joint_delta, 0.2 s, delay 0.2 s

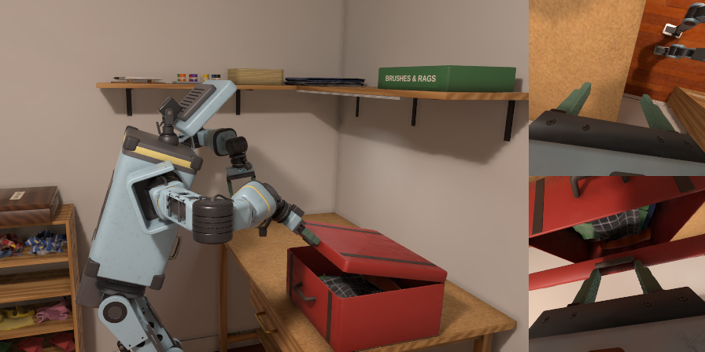R joints 125 80 -108 137 -135 61 -111, 480 -327 288, 77 3 -64, -4 100 1, 60. L joints 133 57 -104 128 97 -84 -20, 397 239 291, 14 0 -99, -99 0 -14, 88. Torso joints 466. Base. Camera -44 -1591 767, 27 94 -21, 96 -28 2

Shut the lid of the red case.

R453505481509435487529494 B500500500
